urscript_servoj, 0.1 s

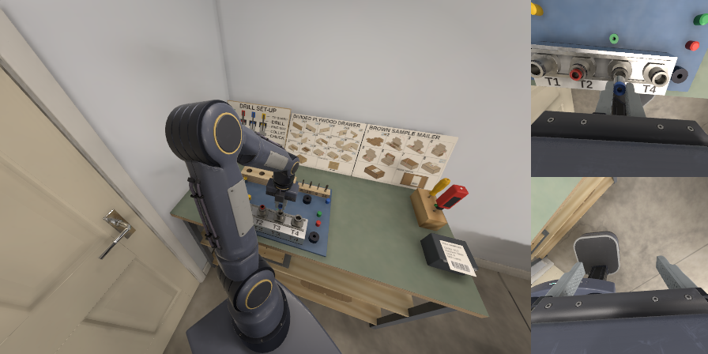R joints 9 4 14 94 -21 85 8, 391 -279 1197, 0 0 -100, 0 -100 0, 110. L joints 2 5 -24 120 -22 48 23, 318 368 1017, 0 0 -100, 57 -82 0, 17. Torso joints 581. Base. Head 54 45. Camera 20 65 1597, 42 57 -71, 80 -59 0
servoj([0.1486, 0.0664, 0.2416, 1.6348, -0.3647, 1.4837, 0.1332]) # right
rq_move(0) # right
servoj([0.0352, 0.0894, -0.4201, 2.0957, -0.3764, 0.8446, 0.3935]) # left
rq_move(215) # left
set_torso([0.581])
set_base([0.000, 0.000, 0.0000])
set_head([0.9344, 0.7840])

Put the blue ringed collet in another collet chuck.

servoj([0.0445, 0.1062, -0.4243, 2.1014, -0.3704, 0.8195, 0.3845]) # left
rq_move(254) # left
set_base([0.000, 0.000, -0.0002])
set_head([0.9323, 0.7833])
